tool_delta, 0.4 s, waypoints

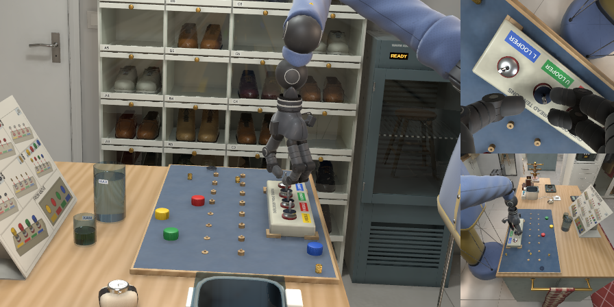R 156 529 1559, 0 100 0, 54 0 -84, 29, tips 0 -26 158, 15 25 160, -15 25 160. Camera 610, 1 29 96, 100 -4 0

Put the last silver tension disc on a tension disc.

R499416479500500535500t500500500i500500500m500500500
